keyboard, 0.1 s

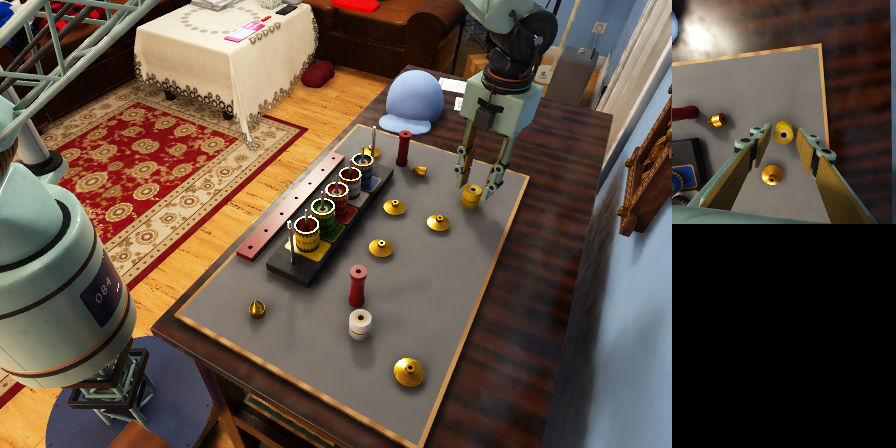R 316 634 760, 0 100 0, 72 0 -70, 51. Camera 707, 0 71 70, 100 0 0

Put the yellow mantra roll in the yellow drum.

> a1 x19
